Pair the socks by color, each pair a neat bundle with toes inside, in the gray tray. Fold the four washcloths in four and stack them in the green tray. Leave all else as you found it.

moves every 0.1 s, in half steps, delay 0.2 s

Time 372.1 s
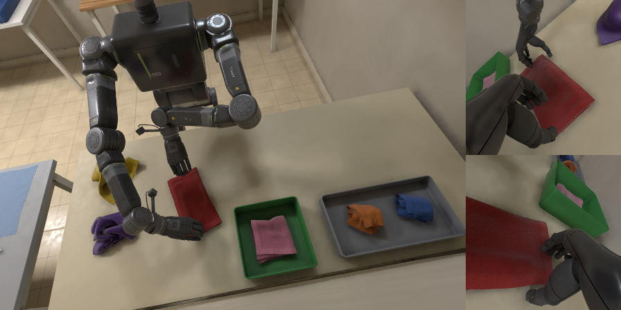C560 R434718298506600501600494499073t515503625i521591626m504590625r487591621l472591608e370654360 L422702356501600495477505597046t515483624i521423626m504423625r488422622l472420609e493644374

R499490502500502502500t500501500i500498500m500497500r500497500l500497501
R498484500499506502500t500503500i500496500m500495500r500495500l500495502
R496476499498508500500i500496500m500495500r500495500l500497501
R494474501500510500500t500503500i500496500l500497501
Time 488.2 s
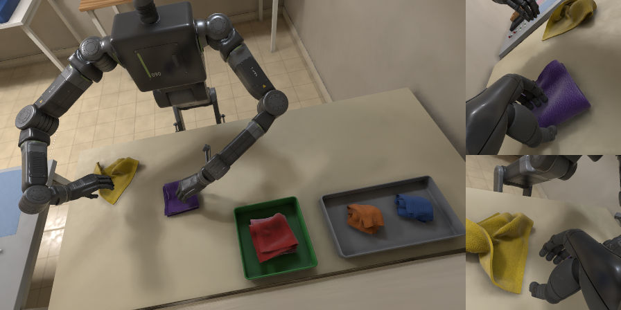C560 R347697332505600506565492576046t515516624i521577625m504578625r487578622l472580609e306644379 L433715334484599496595517526042t515482624i521425625m504425625r487423622l473422610e517662394

hold
L500500502
L500504502
hold
L500504502
L500504502
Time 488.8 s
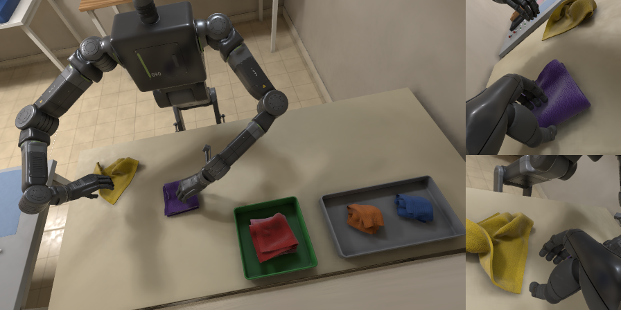C560 R347697332505600506565492576046t515516624i521577625m504578625r487578622l472580609e306644379 L433716334484599496595517526042t515482624i521425625m504425625r487423622l473422610e517662394

L500506502
L500504502
L499504502
Lm500499500
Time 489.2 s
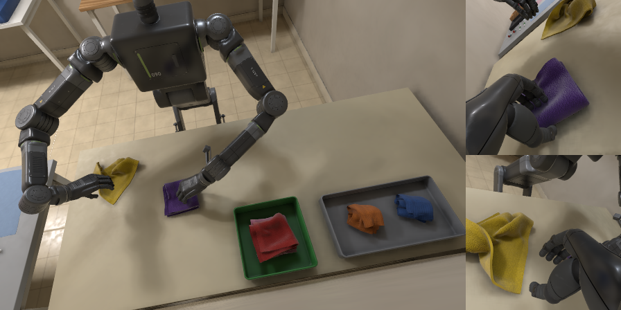C560 R347697332505600506565492576046t515516624i521577625m504578625r487578622l472580609e306644379 L433717334484599496595517526042t515482624i521425625m504425625r487423622l473422610e517663395

L500502502t500498500i500502500m500502500r500503500l500501500
L499502502t500494499i500503499m500501500r500507500l500506500
L498502500t500498500i500502500r500502500l500500499
L496502501t500496500i500503500m500501500r500504500l500504500
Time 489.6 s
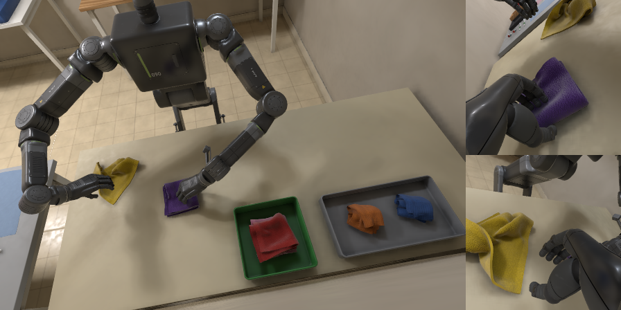C560 R347697332505600506565492576046t515516624i521577625m504578625r487578622l472580609e306644379 L432718333483599496595517526040t515481624i521426625m504426625r487425622l473423610e517663395

Lt501485497i500509499m500504500r500504500l500504500
L496502501t503472492i499515497m500507499l500506500
L496502501t503471490i499517496m500509498r500504500l500505500
L498502500t502479492i500514496m500509498r500506500l500505500
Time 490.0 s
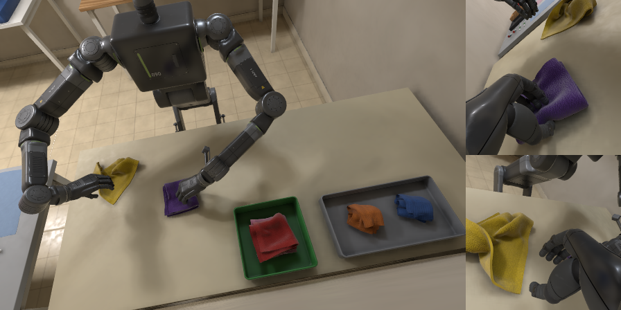C560 R347697332505600506565492576046t515516624i521577625m504578625r487578622l472580609e306644379 L431718333483598496595517526024t516469623i521432625m504429625r487430622l473428609e516663394

L498502500i500514496m500509498l500505500
L498504500t501483492m500508498r500505500l500504500
L498504500t501482492i499514496m500508498r500504499l500504500
L498504500t501481492i499514496m501508498r500504500
